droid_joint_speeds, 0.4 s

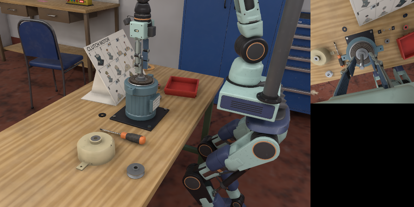R joints -27 14 1 106 0 60 28, 421 206 232, 0 0 -100, 0 -100 0, 48. Torso joints 264. Base. Camera -41 1136 606, 35 -82 -46, -91 -41 4

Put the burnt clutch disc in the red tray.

[0.00, 0.08, 0.00, 0.08, 0.00, -0.15, 0.01, 0.65, 0.000, 0.000, 0.000, 0.000]
